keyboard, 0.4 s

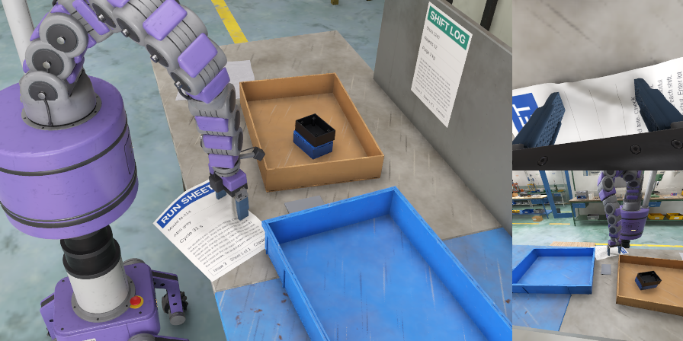R -68 964 1025, 6 100 5, 61 0 -80, 88. Base. Camera 978, 0 64 77, 100 1 0

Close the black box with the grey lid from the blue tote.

> d23 w10 e9
